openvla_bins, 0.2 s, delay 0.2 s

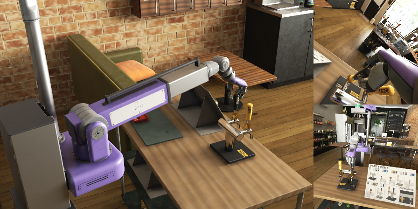R 392 -36 1843, 3 89 45, 92 -19 33, 33, tips 15 23 122, 24 71 123, 6 71 122, -8 30 75, -18 31 67. Base. Camera 1886, -4 -89 -46

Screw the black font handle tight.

128 128 128 126 54 89 92 128 128 128 128 129 128 128 129 128 128 128 128 128 128 130 128 128 128
